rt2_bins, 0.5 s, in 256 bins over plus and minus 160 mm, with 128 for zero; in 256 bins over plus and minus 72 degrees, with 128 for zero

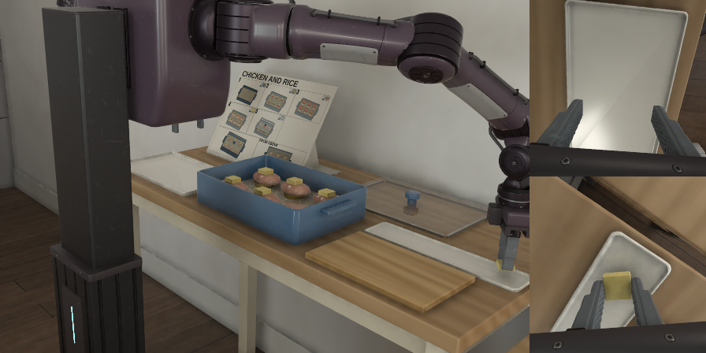R 483 -549 37, 0 0 -100, -80 -60 0, 29. L 374 350 153, 0 0 -100, -100 1 0, 76. Base. Camera -621 -1003 560, 66 68 -31, 73 -69 2

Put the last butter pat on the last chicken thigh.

0 108 182 189 129 128 114 194 128 128 128 128 128 128 79 128 128 128
